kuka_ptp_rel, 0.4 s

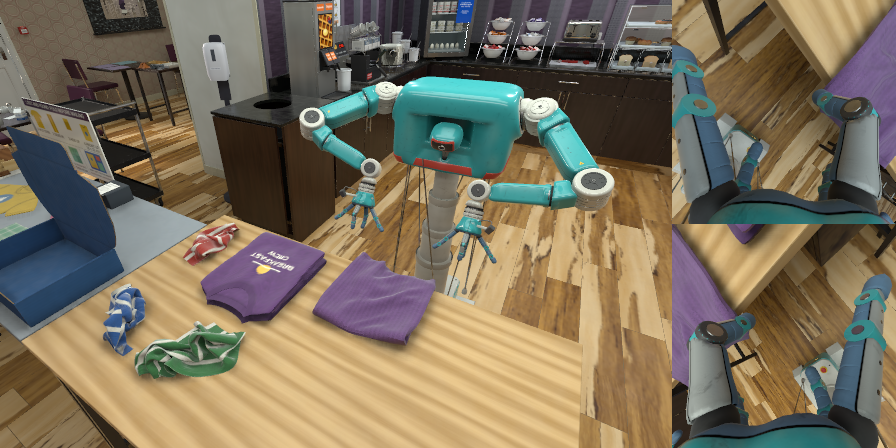R joints 66 54 -95 125 -150 71 101, 413 -202 863, 50 1 -87, -87 -2 -50, 81, tips 0 -48 123, 93 0 112, 0 47 123, -92 0 112. L joints 54 47 -81 124 -151 82 96, 409 173 863, 50 0 -87, 87 4 50, 81, tips 0 47 123, 96 0 108, 0 -47 123, -89 0 115. Torso joints 500. Base. Camera 1387 291 1590, -72 -43 -55, -50 86 -2

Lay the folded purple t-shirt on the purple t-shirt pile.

R: PTP_REL {A1 -1.64, A2 -5.74, A3 -2.66, A4 -2.92, A5 -9.92, A6 3.53, A7 5.70}
R: GRIP(81.7)
L: PTP_REL {A1 1.85, A2 -4.86, A3 -6.88, A4 -3.47, A5 -9.04, A6 0.21, A7 6.28}
L: GRIP(81.5)
